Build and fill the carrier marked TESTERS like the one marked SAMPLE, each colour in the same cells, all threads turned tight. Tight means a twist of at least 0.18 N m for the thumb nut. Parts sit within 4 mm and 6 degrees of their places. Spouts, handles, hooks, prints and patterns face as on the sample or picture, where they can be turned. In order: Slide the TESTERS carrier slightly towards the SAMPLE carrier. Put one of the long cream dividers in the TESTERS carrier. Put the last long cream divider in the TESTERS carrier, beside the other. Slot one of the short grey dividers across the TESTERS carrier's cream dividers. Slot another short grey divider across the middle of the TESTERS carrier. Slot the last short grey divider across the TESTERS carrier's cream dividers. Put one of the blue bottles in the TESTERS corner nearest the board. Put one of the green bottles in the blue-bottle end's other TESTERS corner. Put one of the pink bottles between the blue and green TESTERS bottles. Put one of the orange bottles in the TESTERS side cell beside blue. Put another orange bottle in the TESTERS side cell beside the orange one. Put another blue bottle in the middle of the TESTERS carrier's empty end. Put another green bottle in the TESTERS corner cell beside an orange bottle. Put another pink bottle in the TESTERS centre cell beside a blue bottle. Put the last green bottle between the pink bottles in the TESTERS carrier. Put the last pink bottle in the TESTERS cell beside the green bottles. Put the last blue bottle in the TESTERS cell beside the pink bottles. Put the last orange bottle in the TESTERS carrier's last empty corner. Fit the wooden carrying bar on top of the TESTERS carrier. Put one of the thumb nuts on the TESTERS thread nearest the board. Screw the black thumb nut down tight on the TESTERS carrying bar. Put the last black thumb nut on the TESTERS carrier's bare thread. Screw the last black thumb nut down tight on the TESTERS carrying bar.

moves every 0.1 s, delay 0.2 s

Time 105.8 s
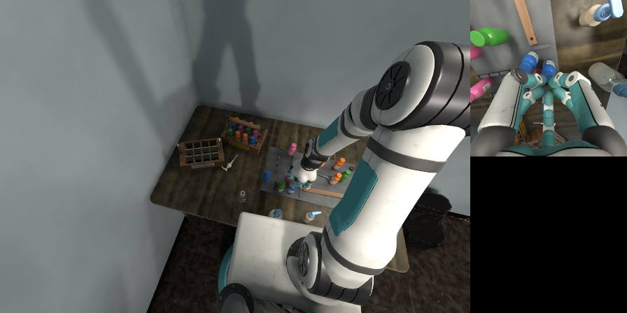C559 R569695337500600500402500482020t500479645i516495644m510514644r490513644l484495644e561539297

Rt500498502i504499502
R500500499m501502501l498499501
hold
R500500500
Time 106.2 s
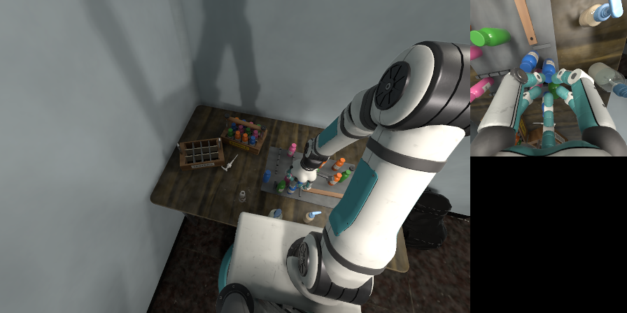C559 R569695337500600500402500482029t500477647i521493646m513518646r487518646l479493646e561539297

hold
hold
R501508498
R501517498
R501520499
